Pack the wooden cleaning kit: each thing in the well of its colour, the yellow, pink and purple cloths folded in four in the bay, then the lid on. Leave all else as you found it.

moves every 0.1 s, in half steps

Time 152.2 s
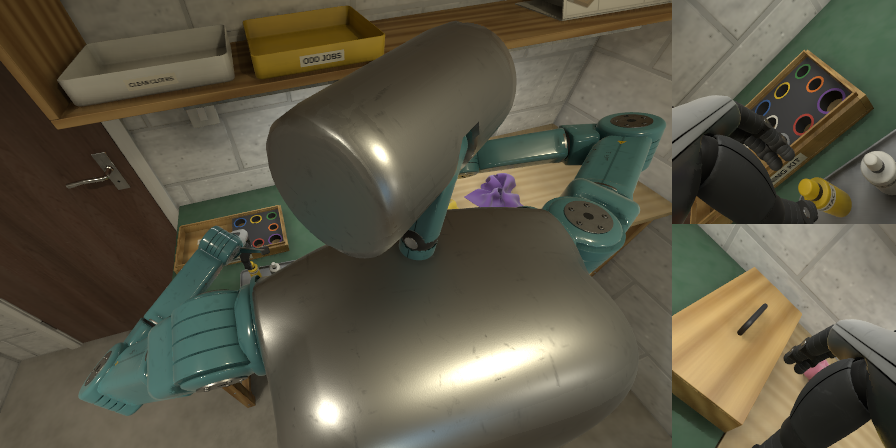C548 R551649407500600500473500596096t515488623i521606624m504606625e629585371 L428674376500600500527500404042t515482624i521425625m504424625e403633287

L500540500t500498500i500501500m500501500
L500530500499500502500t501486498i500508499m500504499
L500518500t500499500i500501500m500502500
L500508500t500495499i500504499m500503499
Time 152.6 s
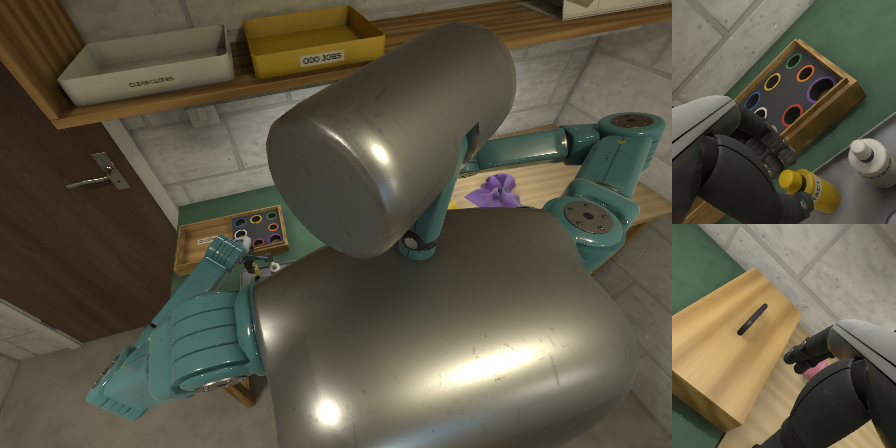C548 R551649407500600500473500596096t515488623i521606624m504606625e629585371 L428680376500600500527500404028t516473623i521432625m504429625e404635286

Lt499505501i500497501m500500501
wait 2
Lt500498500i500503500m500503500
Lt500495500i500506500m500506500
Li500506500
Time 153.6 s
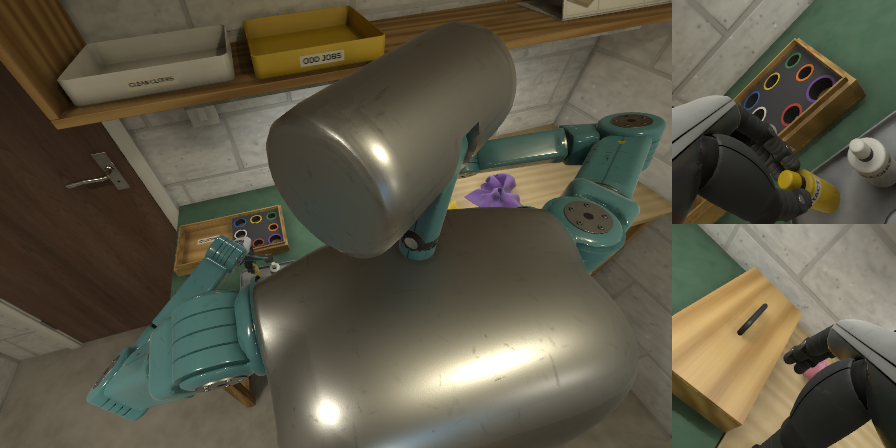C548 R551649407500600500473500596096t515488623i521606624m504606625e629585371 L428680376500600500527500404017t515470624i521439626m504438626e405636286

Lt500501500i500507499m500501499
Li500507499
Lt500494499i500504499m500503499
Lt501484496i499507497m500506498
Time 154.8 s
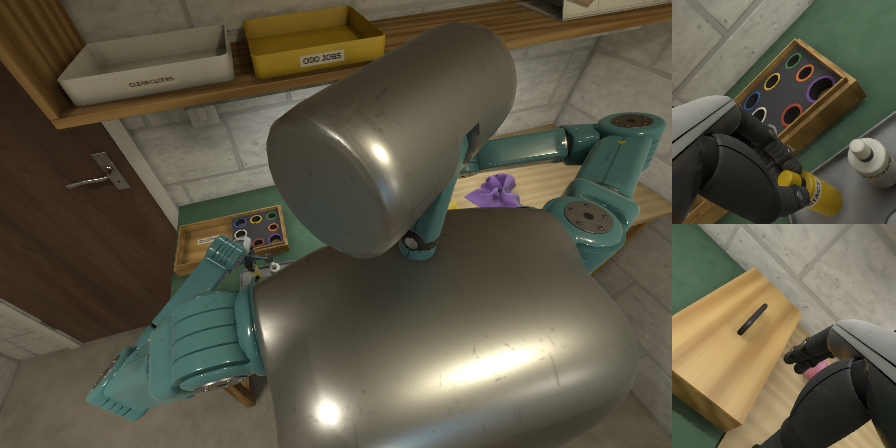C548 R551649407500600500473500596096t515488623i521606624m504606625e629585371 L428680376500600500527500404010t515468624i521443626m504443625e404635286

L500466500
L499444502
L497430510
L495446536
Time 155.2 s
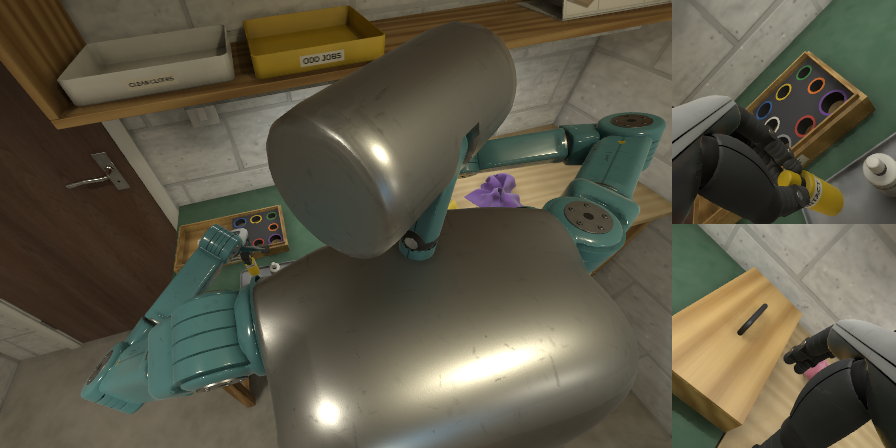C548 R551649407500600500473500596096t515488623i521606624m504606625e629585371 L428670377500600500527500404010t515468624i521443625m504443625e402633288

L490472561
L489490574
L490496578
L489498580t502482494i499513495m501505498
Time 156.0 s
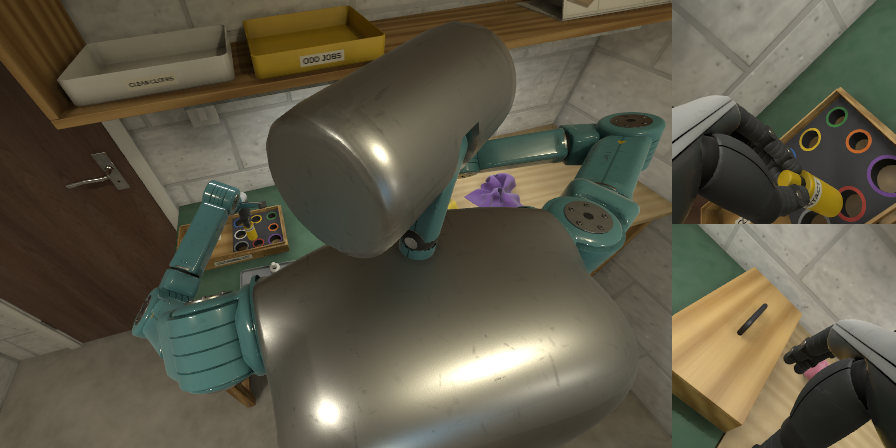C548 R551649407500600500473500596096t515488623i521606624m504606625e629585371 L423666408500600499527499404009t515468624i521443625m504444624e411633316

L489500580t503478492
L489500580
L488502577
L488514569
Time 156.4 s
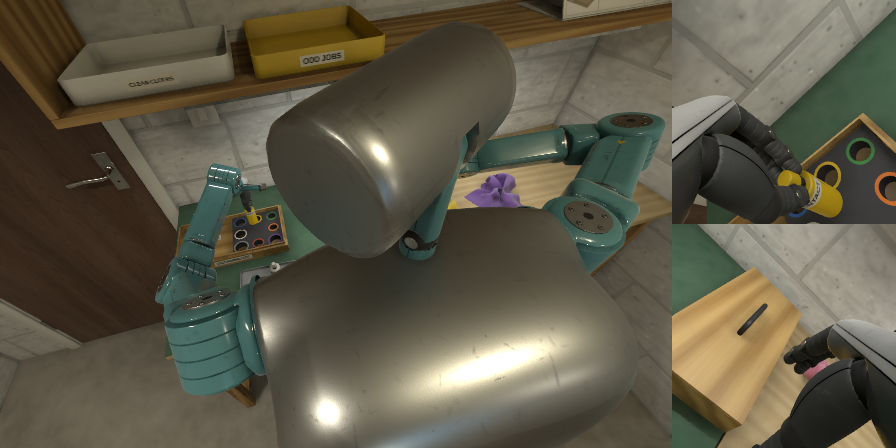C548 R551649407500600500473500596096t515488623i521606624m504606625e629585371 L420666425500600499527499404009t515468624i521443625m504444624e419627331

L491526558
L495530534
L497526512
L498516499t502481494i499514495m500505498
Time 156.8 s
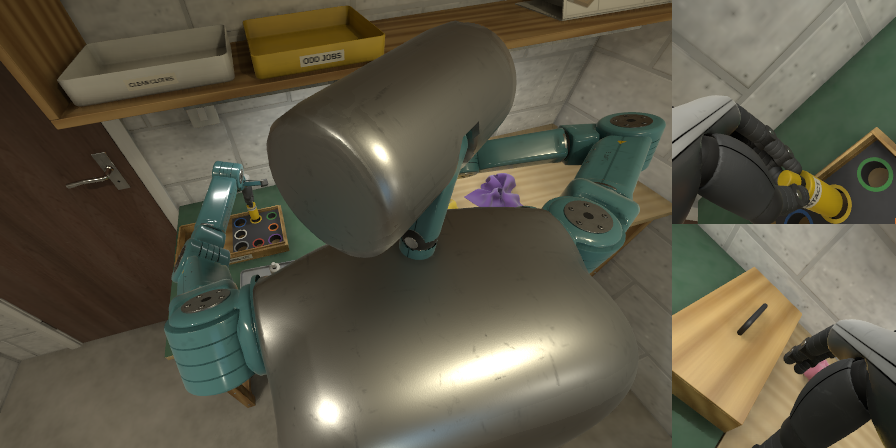C548 R551649407500600500473500596096t515488623i521606624m504606625e629585371 L419671433500600499527499404009t515468624i521443625m504444624e425624338

L499506498502500499500t502485495i500512495m500504498
L500502500
Li500512495m501504498
hold
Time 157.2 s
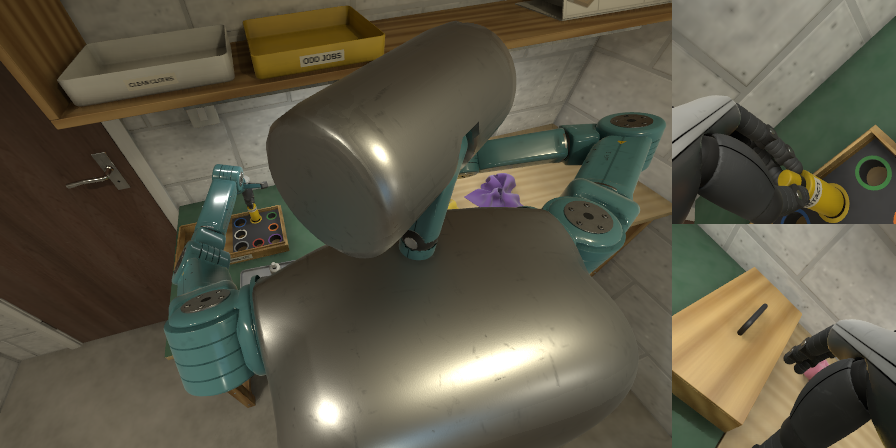C548 R551649407500600500473500596096t515488623i521606624m504606625e629585371 L419672433500600500527500404009t515468624i522443625m504444625e424625337

hold
hold
L500500500501498502500
L501502498505498503500
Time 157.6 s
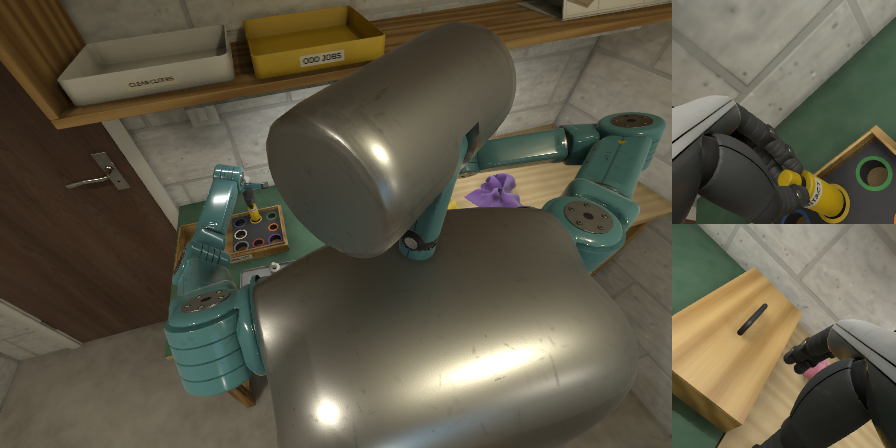C548 R551649407500600500473500596096t515488623i521606624m504606625e629585371 L419672433499600501527501404009t515468624i522443625m504443625e424625337

L501504496505500503500
L501506498505500503500
L500508500
L500510500
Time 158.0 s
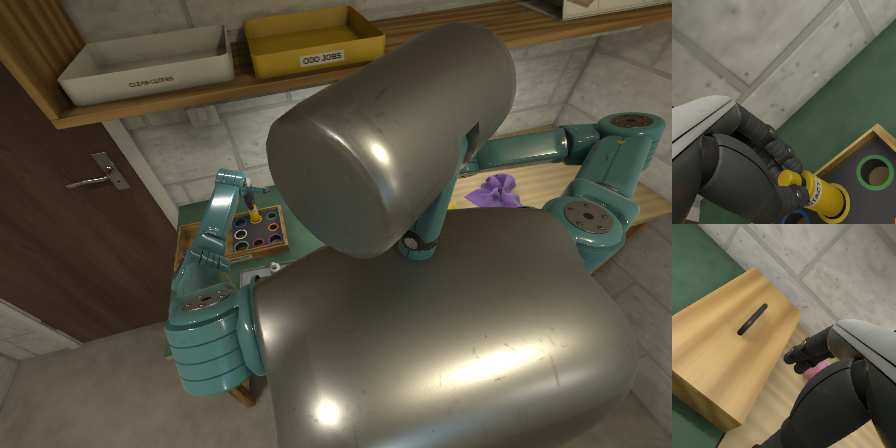C548 R551649407500600500473500596096t515488623i521606624m504606625e629585371 L419674433497600504528505404009t515468624i522443625m504443625e424627335

L500512500
L500512500
L500510500
L500510500
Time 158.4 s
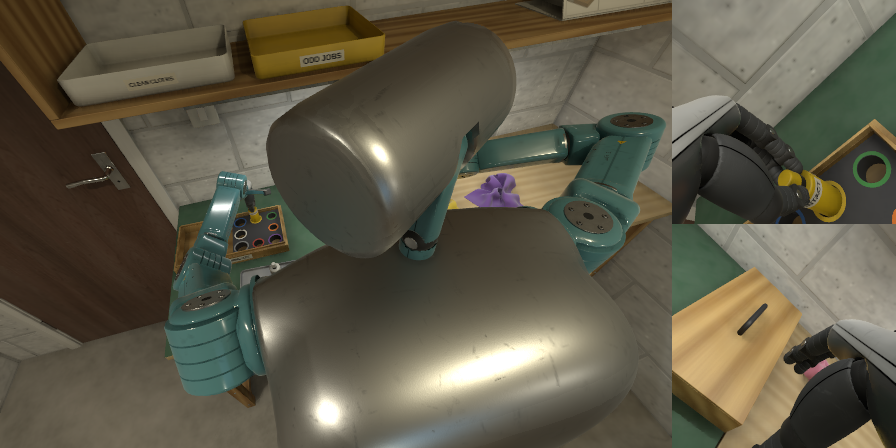C548 R551649407500600500473500596096t515488623i521606624m504606625e629585371 L419676433497600504528505404009t515468624i522443625m504443625e425628335

L500510500
L500512500
L500512500
L500510500
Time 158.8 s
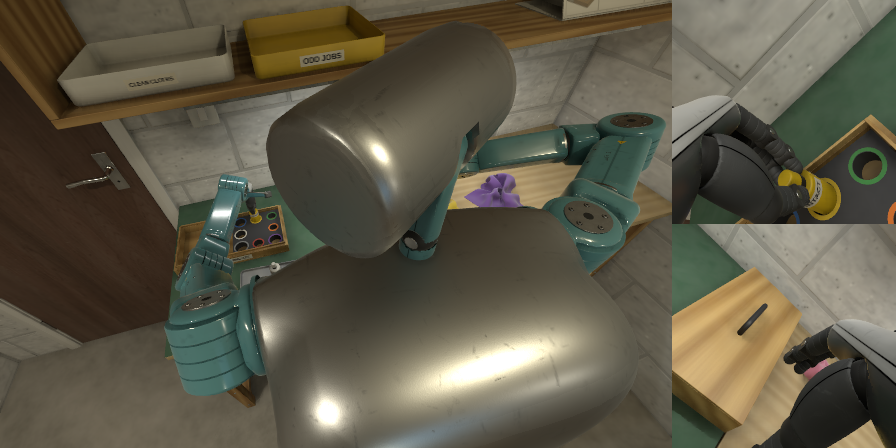C548 R551649407500600500473500596096t515488623i521606624m504606625e629585371 L419679433497600504528505404009t515468624i522443625m504443625e425628335

L500510500
L500508500
L500506500
hold
Lt503485495
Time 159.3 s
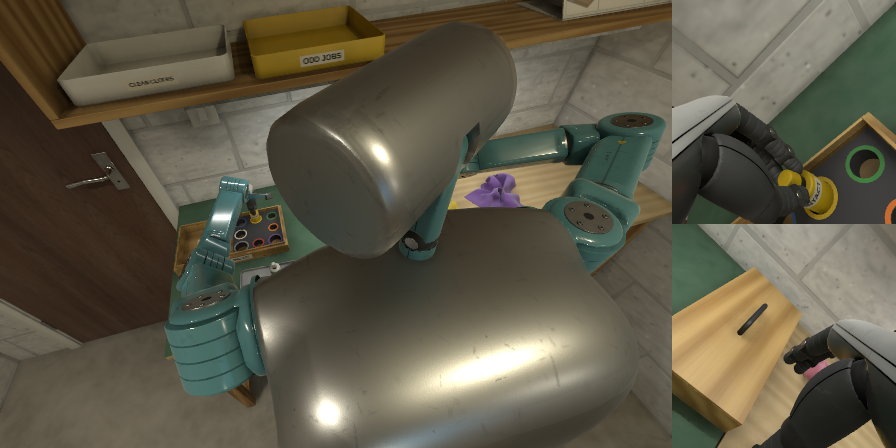C548 R551649407500600500473500596096t515488623i521606624m504606625e629585371 L419680433497600504528505404009t515468624i522443625m504443625e426629335

hold
Lt503482494i498513495m500505497
Lt503480493i498514494m500506497
Lt502490497i499507498m500503499
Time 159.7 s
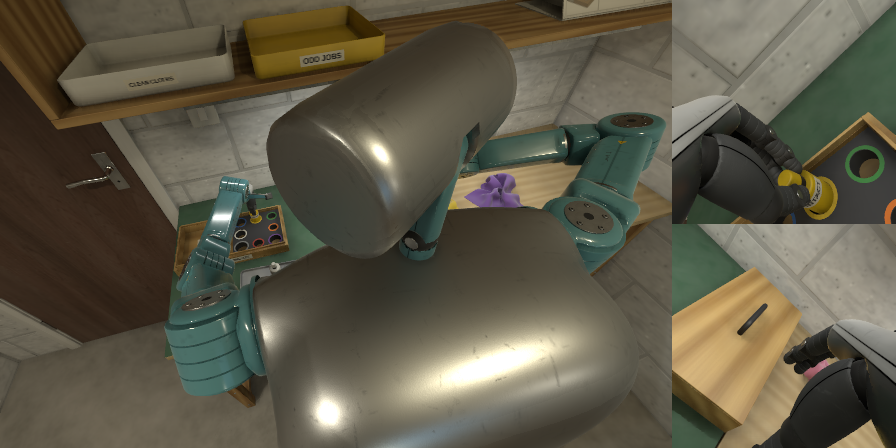C548 R551649407500600500473500596096t515488623i521606624m504606625e629585371 L419680433497600504527505404009t516468624i521443625m504444624e426629335

Lt499500500i501500500m500500501
Lt500501500i501499500m500499500
Lt500502500i501499500m500498500
Lt500502500i500498500m500497500
L500502500t500503500i500497500m500496501
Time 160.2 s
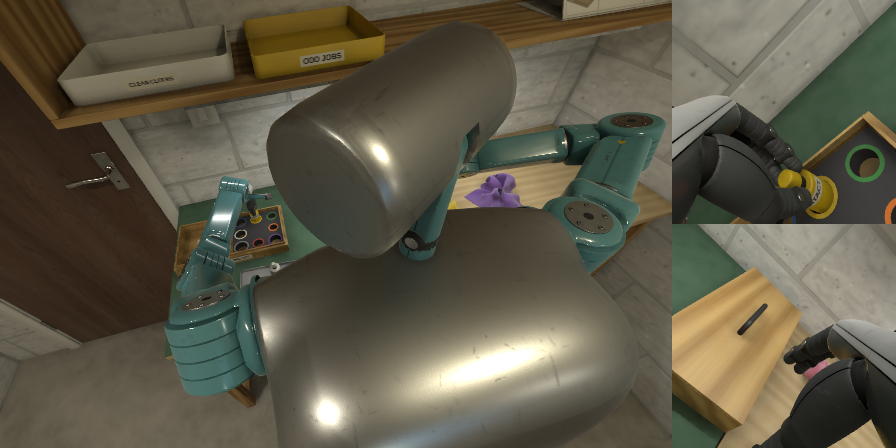C548 R551649407500600500473500596096t515488623i521606624m504606625e629585371 L419680433497600504528505404014t516470624i522441626m504442624e426629335

Lt499508500i500489500m501488501
Li499490500m501486501
Lt500504500i499493500m500486501
Lt500499500m500495500
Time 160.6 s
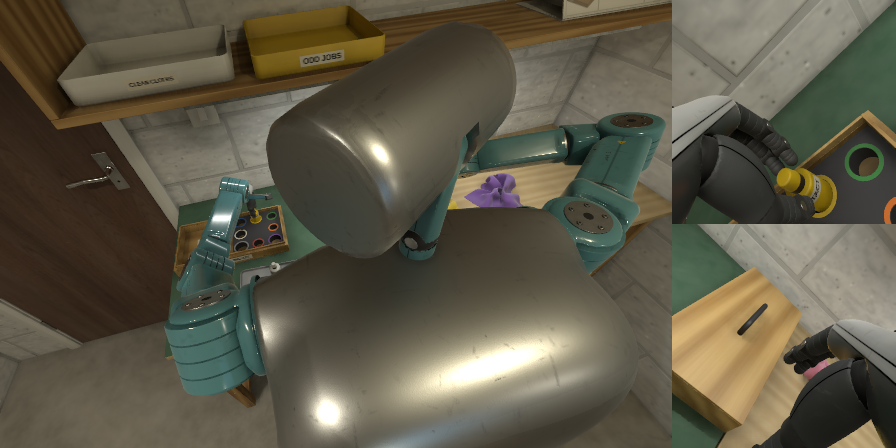C548 R551649407500600500473500596096t515488623i521606624m504606625e629585371 L419680433497600504528505404032t515477624i521431626m505429625e426629335

Lm499501500
Lt500499500m500503500
hold
hold
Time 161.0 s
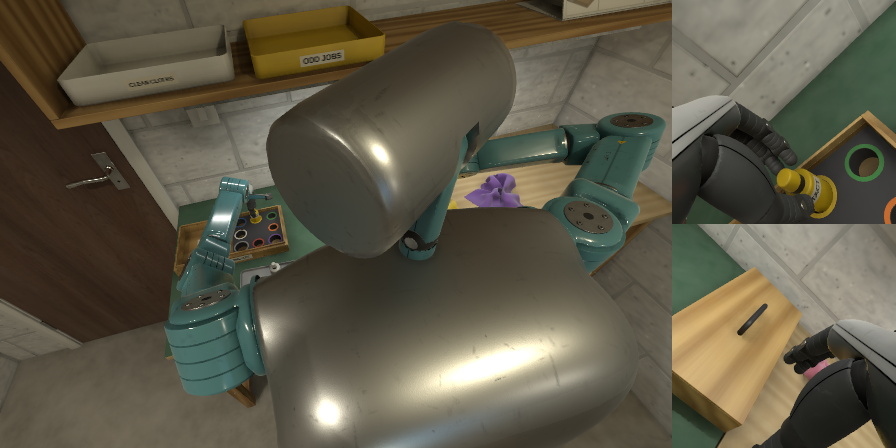C548 R551649407500600500473500596096t515488623i521606624m504606625e629585371 L419680433497600504528505404030t515476624i521431626m504430625e426629335

L500486500m500501500
L501470498t500501500i500499500m500499500
L503454497m500499500e480488497
L511448490
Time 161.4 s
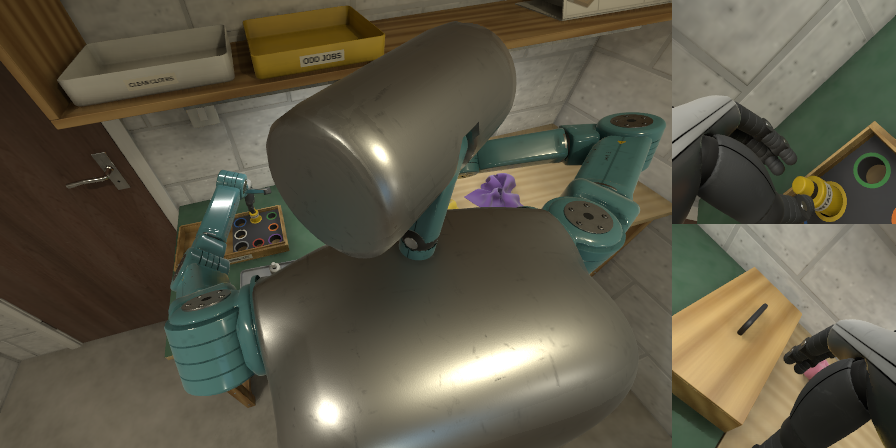C548 R551649407500600500473500596096t515488623i521606624m504606625e629585371 L419673432497600505528505404032t515476624i521430626m504429625e424628334

L532464471498500499500
L553486450
L564496440498500499500
L566500439
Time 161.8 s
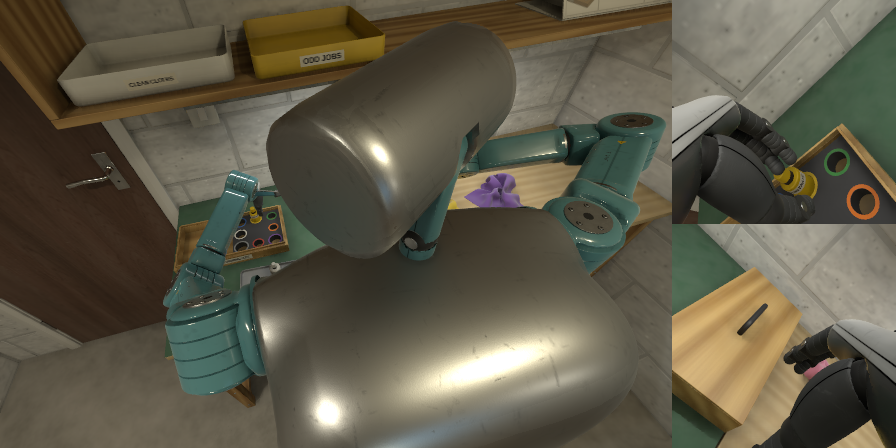C548 R551649407500600500473500596096t515488623i521606624m504606625e629585371 L431669422497600504528505404032t515477624i521430626m504429625e421632328

L566502439496500499500
L566502439
L568502439
L568502439499500498500
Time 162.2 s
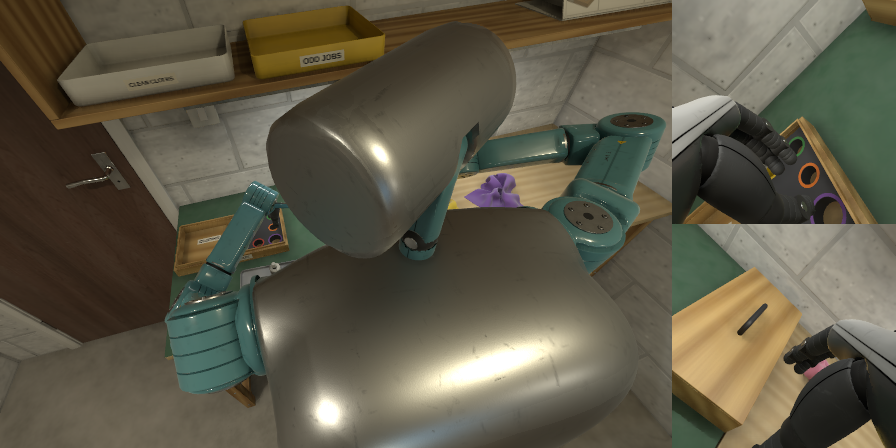C548 R551649407500600500473500596096t515488623i521606624m504606625e629585371 L445670409498600503528503404032t515477624i521430626m504429625e421638321

L565500441
L565500441496502499500e511518482
L566502439e512516485
L566502439
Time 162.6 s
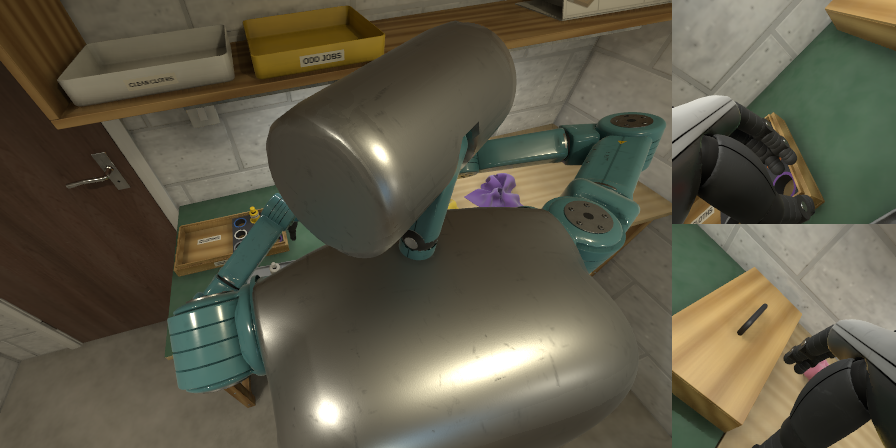C548 R551649407500600500473500596096t515488623i521606624m504606625e629585371 L460670396498600502527502404032t515477624i521430626m504429625e424643316

L565500441499500498500
L565500441
L567500441496500499500
L565502441
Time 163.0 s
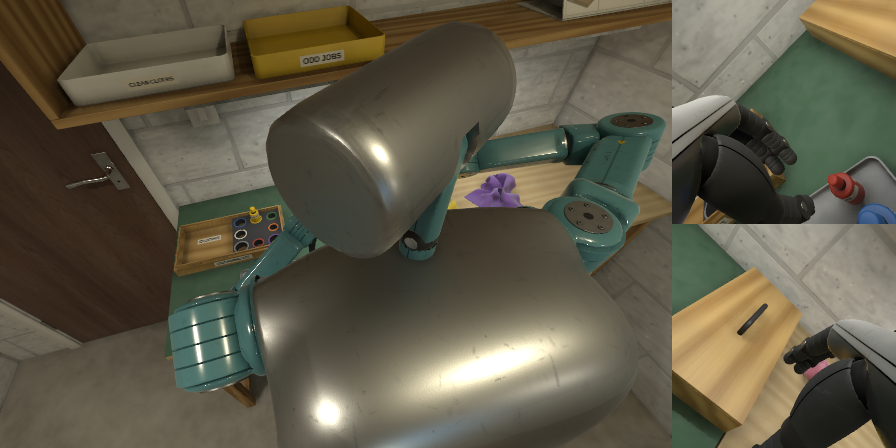C548 R551649407500600500473500596096t515488623i521606624m504606625e629585371 L474669383500600501527501404032t515477624i521430626m504429625e430648313

L560506446
L552512452498500499500
L531524469e513510489
L513530489
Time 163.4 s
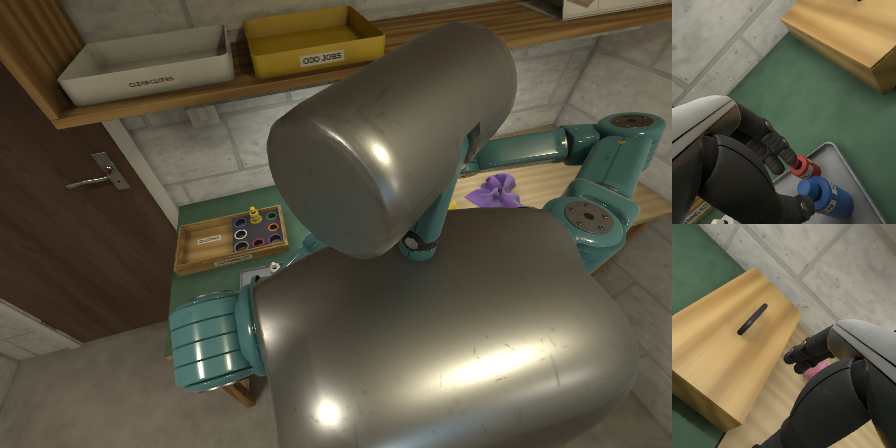C548 R551649407500600500473500596096t515488623i521606624m504606625e629585371 L483673375500600500527500404032t515477624i521430626m504429625e436652310

L502534499
L500532500
L498524501
L499514502
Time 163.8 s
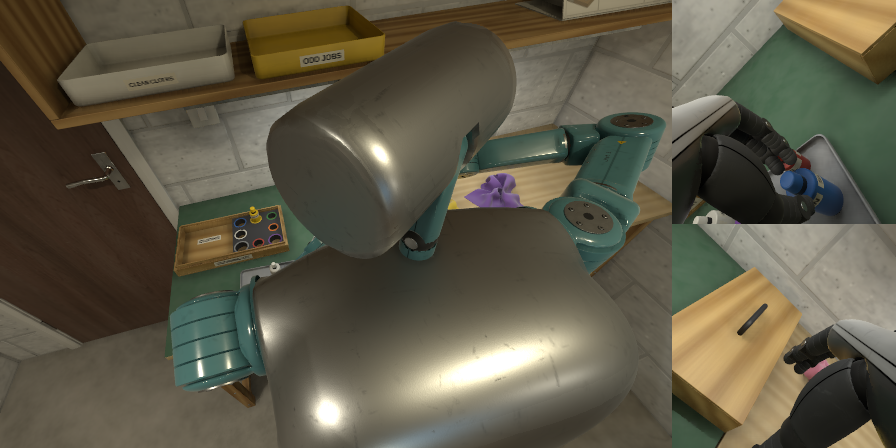C548 R551649407500600500473500596096t515488623i521606624m504606625e629585371 L483679375500600500527500404032t515477624i521430626m504429625e435652307

L500508500
hold
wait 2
Lt500496500i500506499m500505500
hold
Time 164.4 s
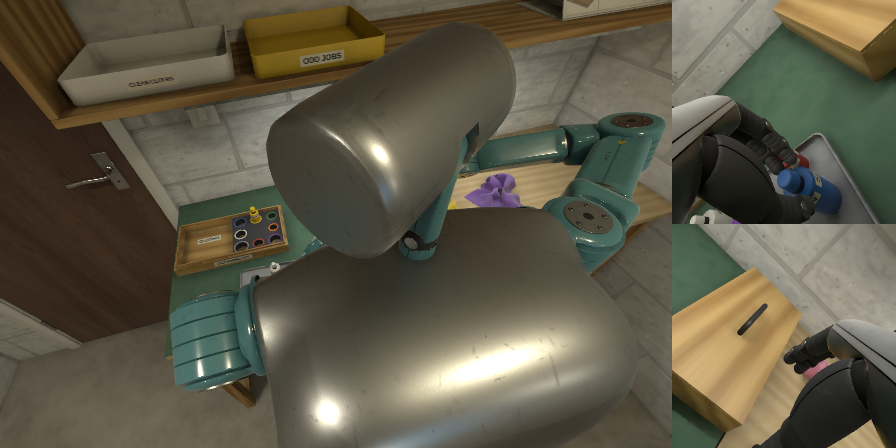C548 R551649407500600500473500596096t515488623i521606624m504606625e629585371 L484680375500600500527500404031t515476624i521431626m504430625e435653307

Lt500496500i500506500m500505500
Lt500496500i500504500m500505500
Li500504500m500505500
Lt500497500i500505500m500505500
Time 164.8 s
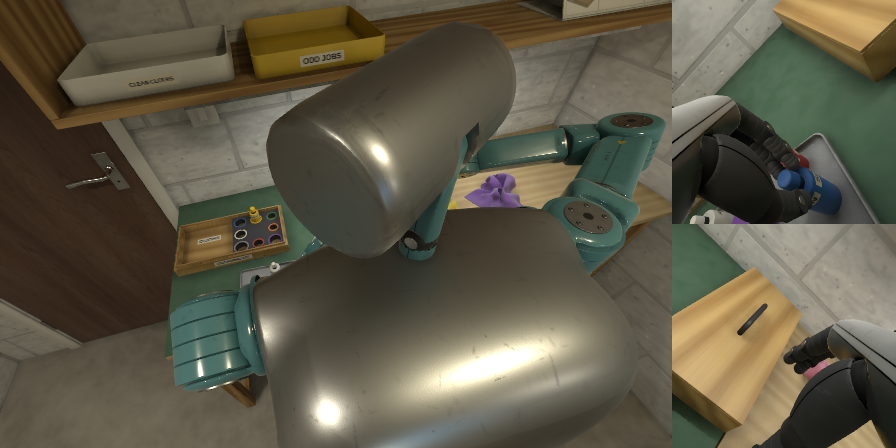C548 R551649407500600500473500596096t515488623i521606624m504606625e629585371 L484680375500600500527500404019t515471624i521437625m504437625e435653307

Lt500496500i500504500m500505500
Li500505500m500505500
Lt500496500i500505500m500505500
Lt499500500i500502500m500501500
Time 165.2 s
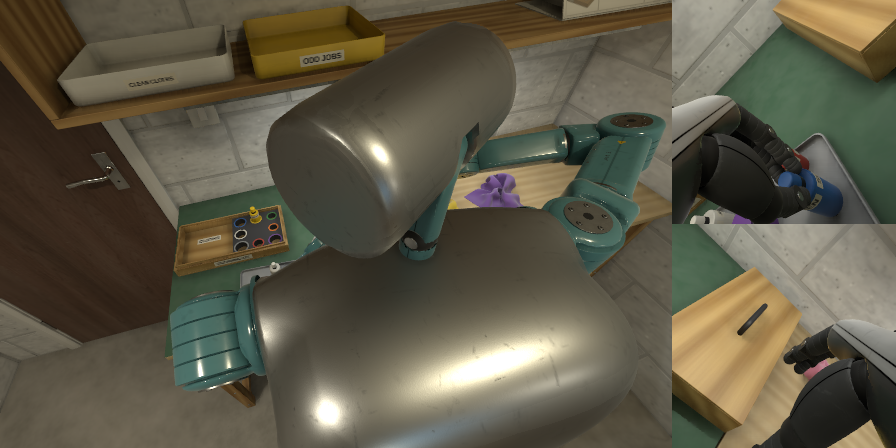C548 R551649407500600500473500596096t515488623i521606624m504606625e629585371 L483679375500600500527500404012t515469625i521442626m504442626e435653307

Lt500491497i499504498m500502498
Lt501482494i499509496m500505497
Lt503476491i499513494m500508496
Lt502481493i499511495m500507497
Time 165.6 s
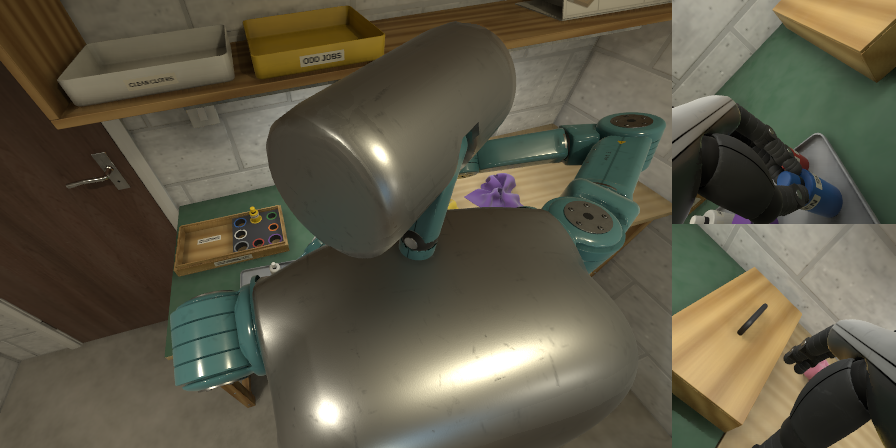C548 R551649407500600500473500596096t515488623i521606624m504606625e629585371 L484680375500600500527500404009t515466624i521443625m504442625e435653307

Lt502485495i500509496
hold
hold
L500488500i499508497
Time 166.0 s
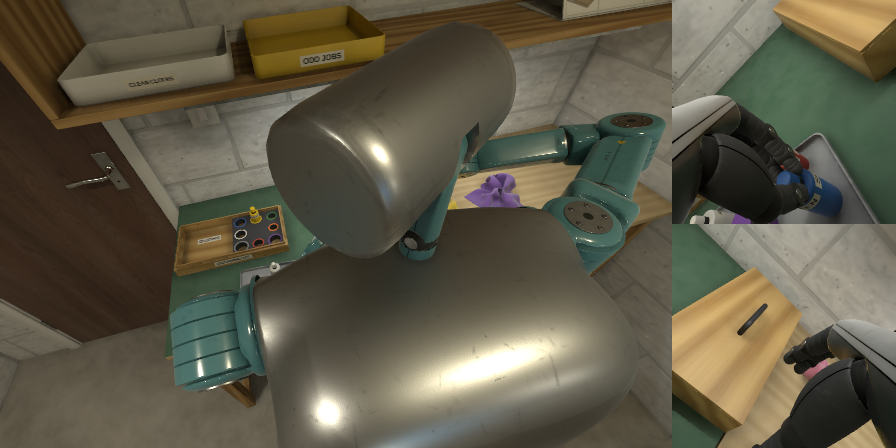C548 R551649407500600500473500596096t515488623i521606624m504606625e629585371 L484680375500600500527500404008t516466624i522444624m504442625e435653307

L500474500
L500460500
L500448500
L500442500
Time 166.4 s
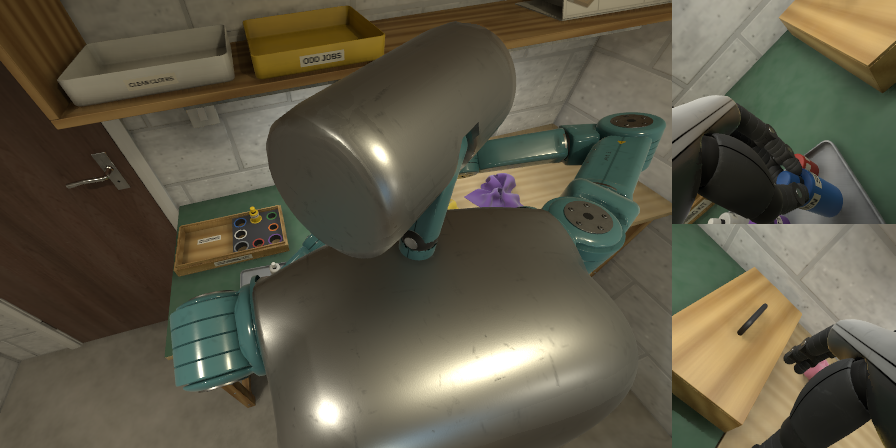C548 R551649407500600500473500596096t515488623i521606624m504606625e629585371 L483672375500600500527500404008t516466624i521444624m504442625e436652310

L497446503
L476458519e488482528
L456472534
L439486544500498500500
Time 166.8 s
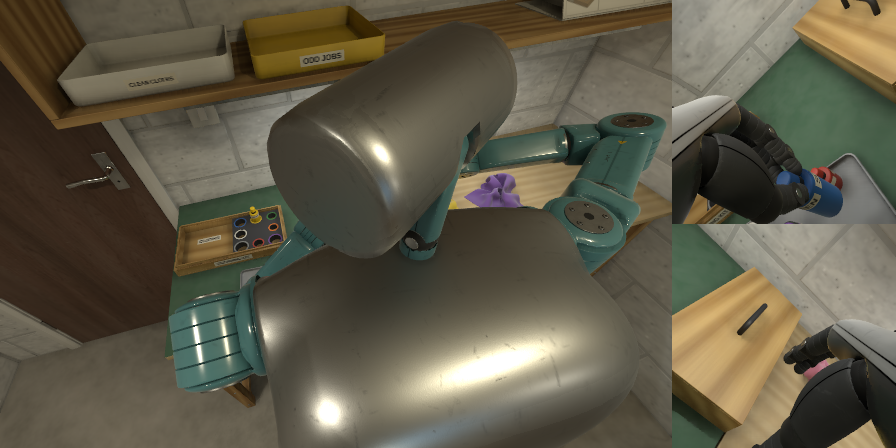C548 R551649407500600500473500596096t515488623i521606624m504606625e629585371 L479662378500600500527500404008t516466624i521444624m504442625e434649315

L431496548500496500500
L431500550
L430500552
L428500551501498502500t501485495i499509497m501508497
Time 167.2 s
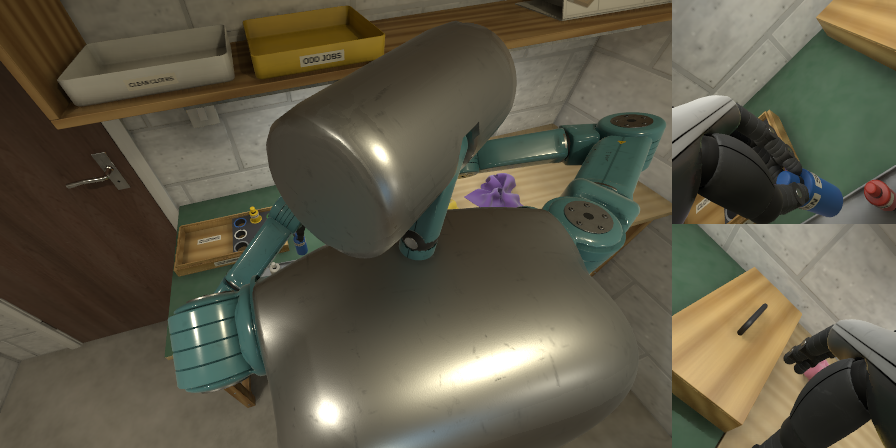C548 R551649407500600500473500596096t515488623i521606624m504606625e629585371 L464662389500600499529499404008t516466624i521444624m504442625e427645316

L428500551501496502500t501482494i499510496m501508496
L430498552t501480493i499512496m501509496
L431498550500498500500t502479492i499512495
L431500550500498500500
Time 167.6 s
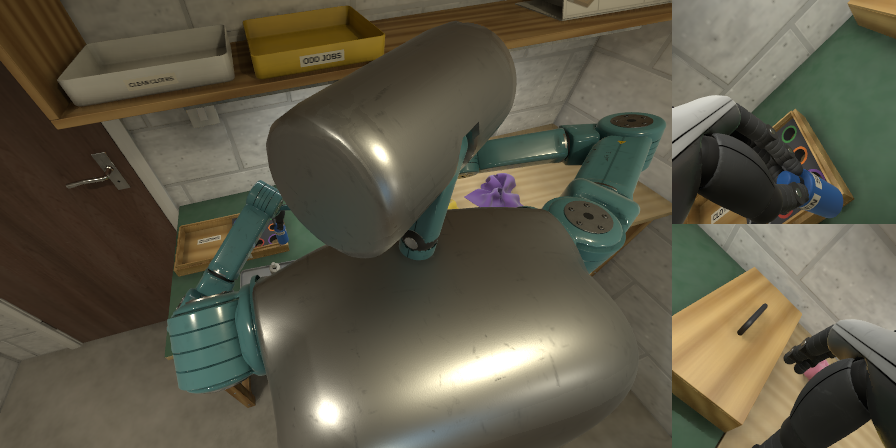C548 R551649407500600500473500596096t515488623i521606624m504606625e629585371 L448662400499600499531499405008t515466624i522444625m504442625e422640318

L431500550502498501500m501510495e478474513
L429500549502496501500
L429500549
L431500550
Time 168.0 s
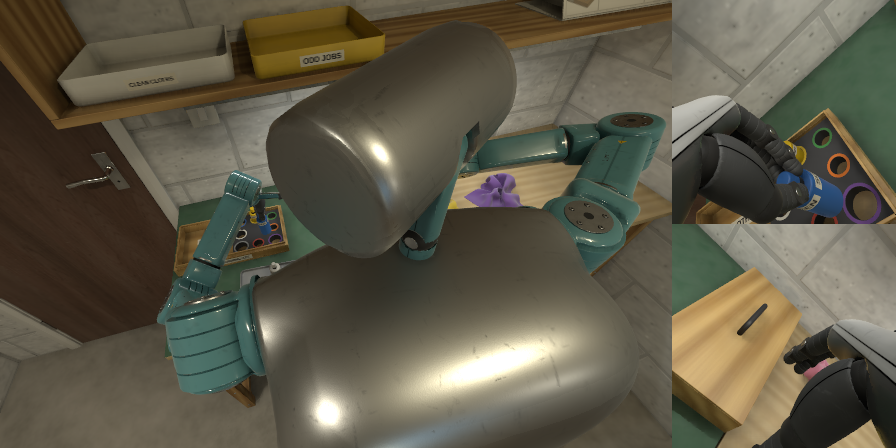C548 R551649407500600500473500596096t515488623i521606624m504606625e629585371 L433662410499600499532499405007t516465624i522446624m504441625e418635322

L430498552502498501500
L430498552501496502500t500481493i499506498m500513495
L433498550
L433500550
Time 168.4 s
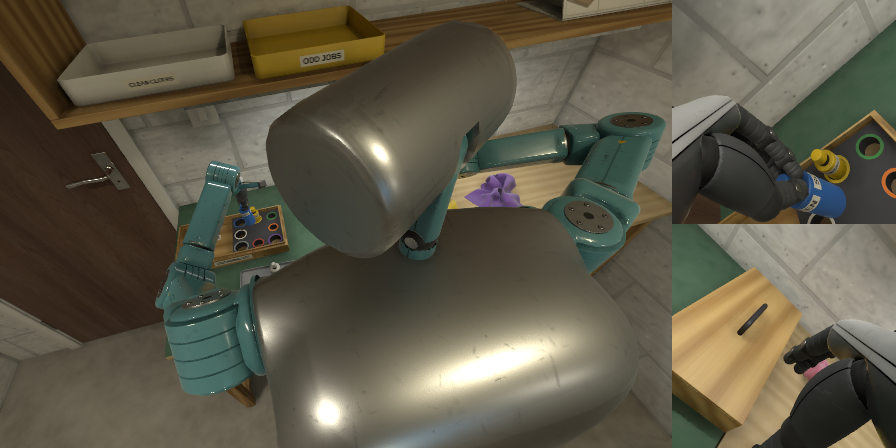C548 R551649407500600500473500596096t515488623i521606624m504606625e629585371 L418662421499600499534499406002t517462623i521449623m503440626e418629328

L433502548502498501500t499482493i499507498m502515493
L449514536
L471528523t498482493m502516492
L487536509
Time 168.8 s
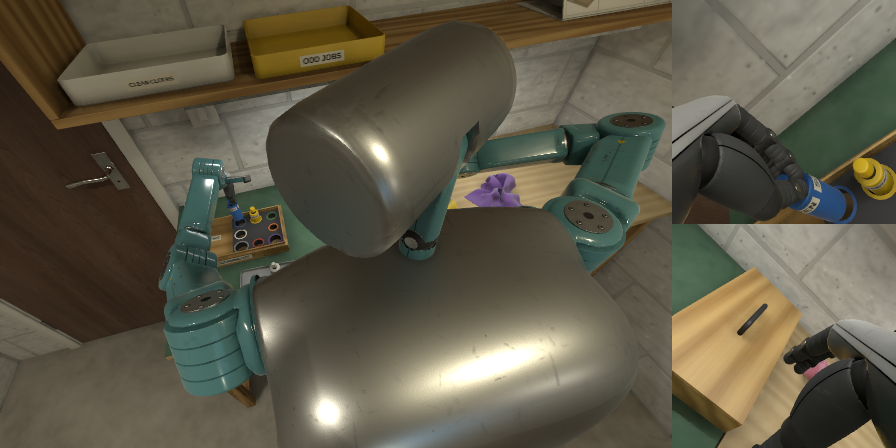C548 R551649407500600500473500596096t515488623i521606624m504606625e629585371 L406665429499600499535500406002t517463623i521451623m505440627e420623335

L497536503
L500528500t499484494i500502499
L500516500t498487496i500499500m500515493
hold
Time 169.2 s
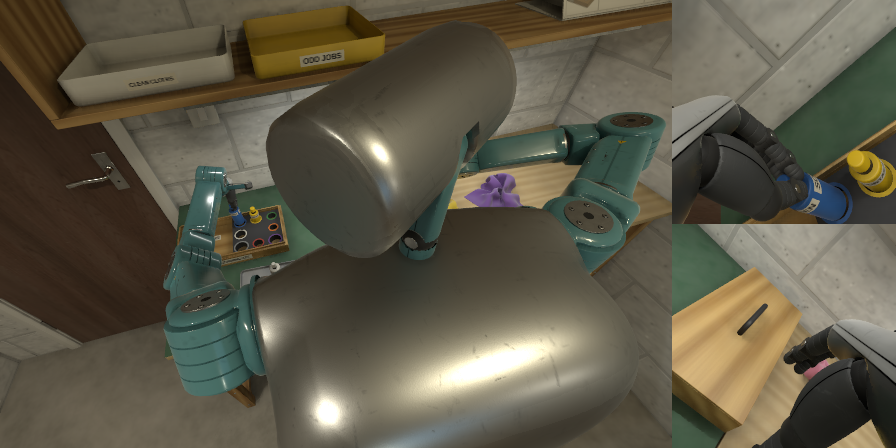C548 R551649407500600500473500596096t515488623i521606624m504606625e629585371 L406671430498600500535500406003t516463624i521451623m505440627e421624335

hold
L502500501
hold
hold
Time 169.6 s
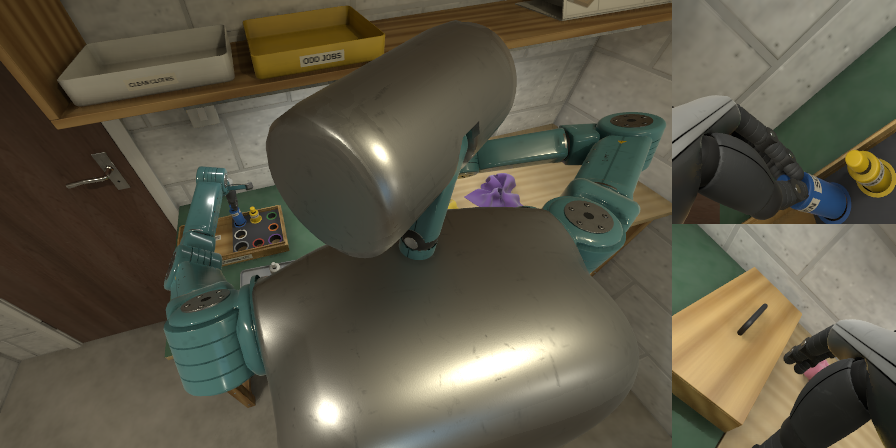C548 R551649407500600500473500596096t515488623i521606624m504606625e629585371 L406671430498600500535500406003t516463624i521450623m505440627e421625335

hold
L500500500499500502500
hold
L502502501501498504500
L502504499502498507500
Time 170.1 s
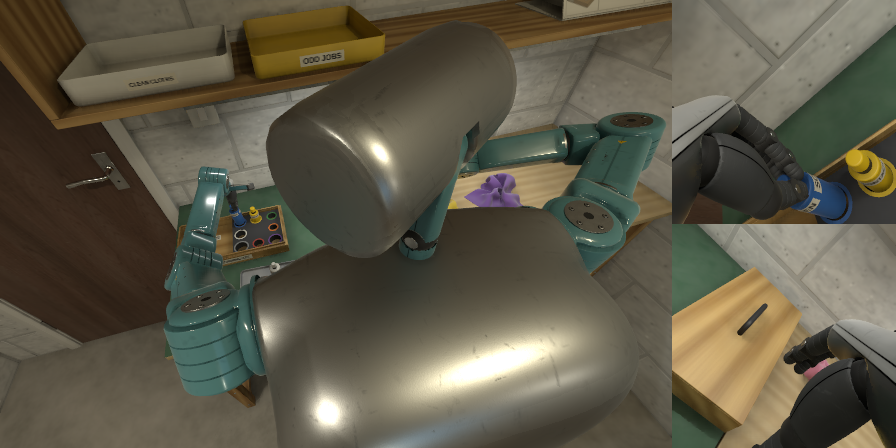C548 R551649407500600500473500596096t515488623i521606624m504606625e629585371 L406672430496600500536501407003t516463624i521450623m505440627e421625335

L504504499502500509500
L502504501502500509500i500499501m500516492
L504506501502500509500
L502508501
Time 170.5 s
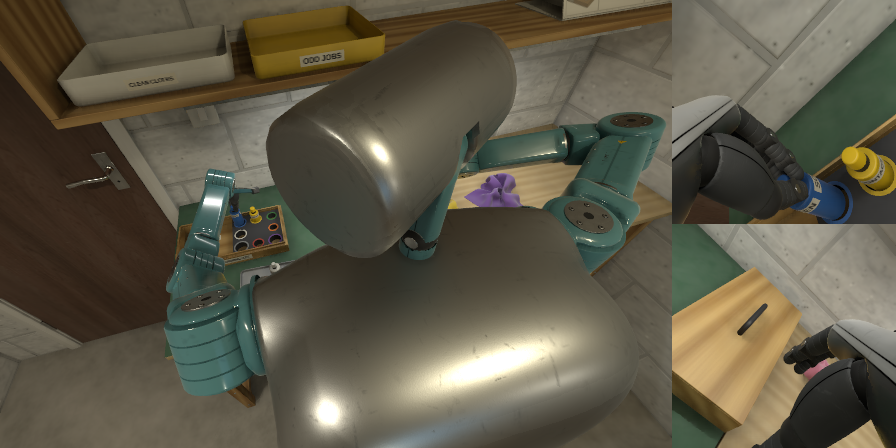C548 R551649407500600500473500596096t515488623i521606624m504606625e629585371 L407673430489599501535505407003t516463624i521450624m504440627e422627334

L500508500501500502500
L500510500
L500512500
L500512500
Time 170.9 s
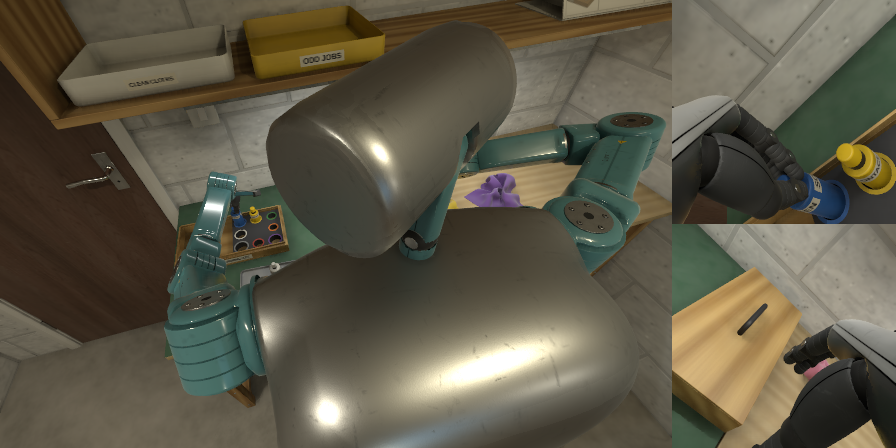C548 R551649407500600500473500596096t515488623i521606624m504606625e629585371 L406675430489599502535506407003t516463624i521450624m504440627e422627334

L500512500
L500512500
L500510500
L500510500
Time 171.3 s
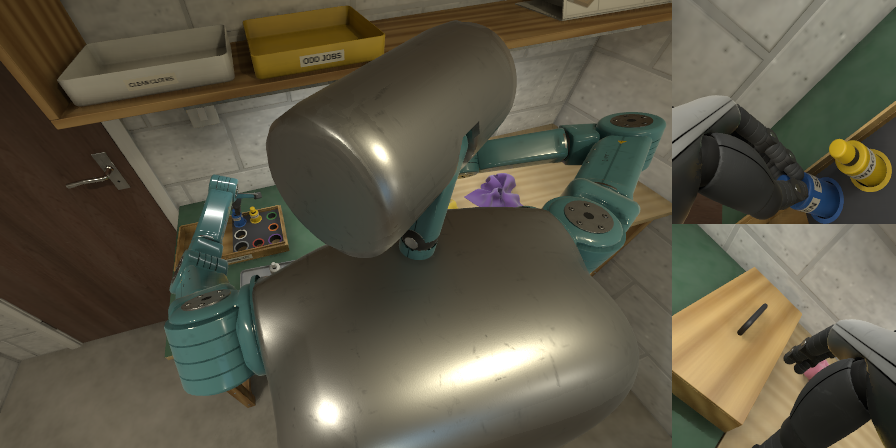C548 R551649407500600500473500596096t515488623i521606624m504606625e629585371 L407677430489599502535505407003t516463624i521450624m504440627e423628334

L500510500
L498512499
L498510499
L500500500t497484494m501517491
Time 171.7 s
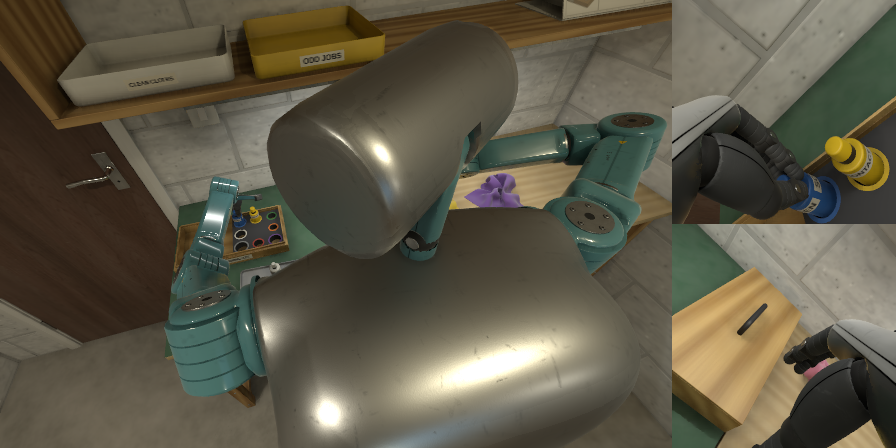C548 R551649407500600500473500596096t515488623i521606624m504606625e629585371 L407679430489599502535506407003t516463624i521450624m504440627e424628334

Lt497483493i500501499
hold
hold
Li500499500
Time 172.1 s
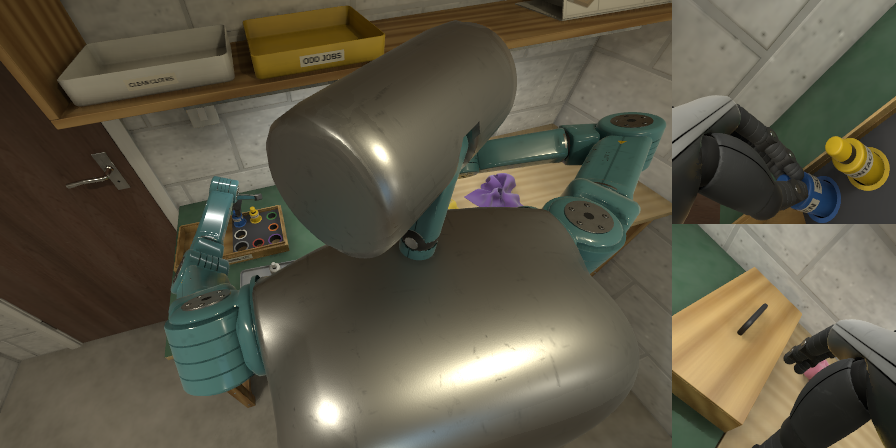C548 R551649407500600500473500596096t515488623i521606624m504606625e629585371 L407679430489599502535506407003t516463624i521450623m506440627e424628334

hold
Lt498486495m499515493
Lt499494498i500501500m499507497
Lt500501500i500501500m501500500
Li500499500m501499500
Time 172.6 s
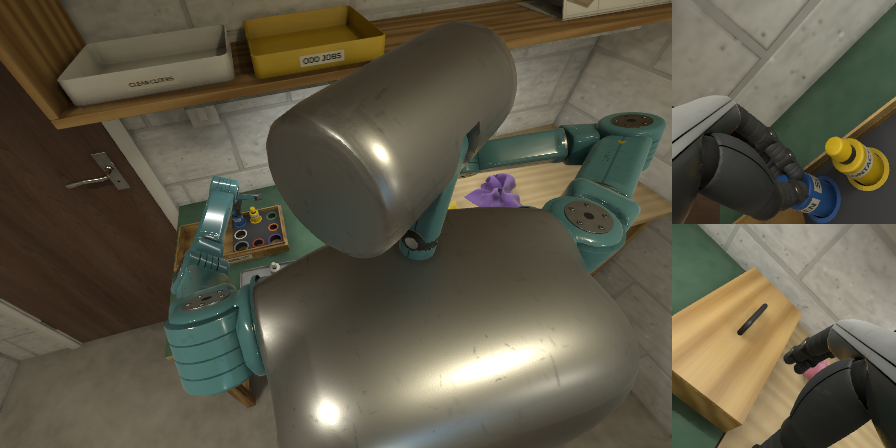C548 R551649407500600500473500596096t515488623i521606624m504606625e629585371 L407679430489599502535506407004t516464624i521450624m505440627e424628334

Lt500502500i500498500m501498500
Lt500502500i500496500m500498499
Lt500504500i500493501m501496500
Lt499510500i500484501m500492499
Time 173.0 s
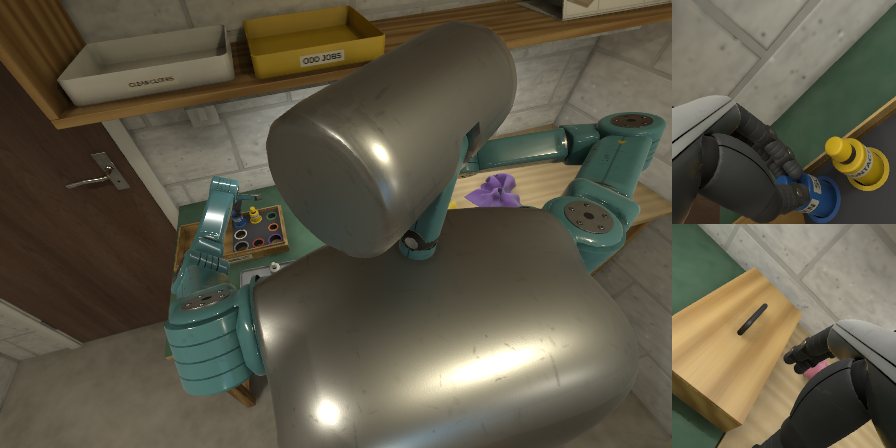C548 R551649407500600500473500596096t515488623i521606624m504606625e629585371 L407679430489599502535506407011t516467624i521446624m506436626e424628334

L501500498t499511500i500484501m499491499
Li500488501m498494499
Li500494501
hold
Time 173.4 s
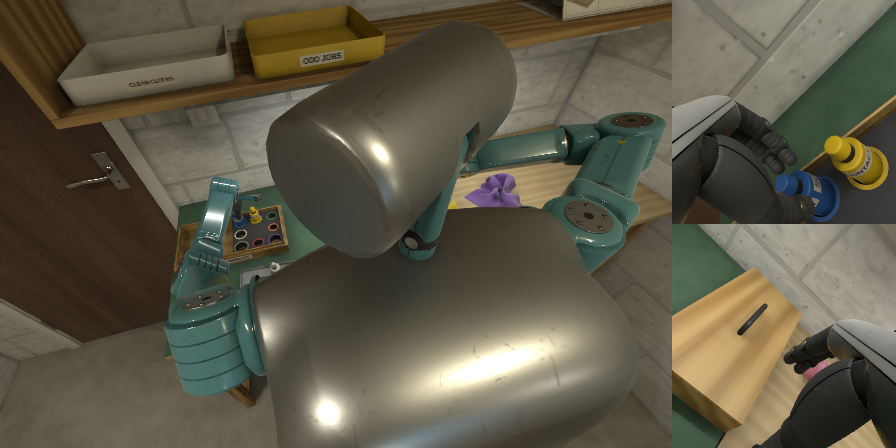C548 R551649407500600500473500596096t515488623i521606624m504606625e629585371 L407679430489599502535506407033t515477624i521430625m504428626e423628333

hold
Li500499500
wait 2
L500486500
L500472500t500503500i500497500m500497499
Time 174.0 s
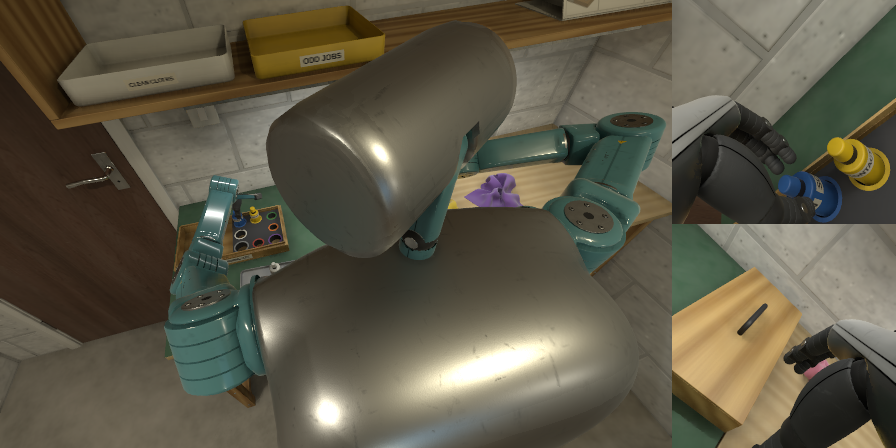C548 R551649407500600500473500596096t515488623i521606624m504606625e629585371 L407677430489599502535506407035t515478624i521429625m504428626e423628333

L506458493t500504500i500496500
L518454480498498499500m500497500
L536470460499496498500
L550492443
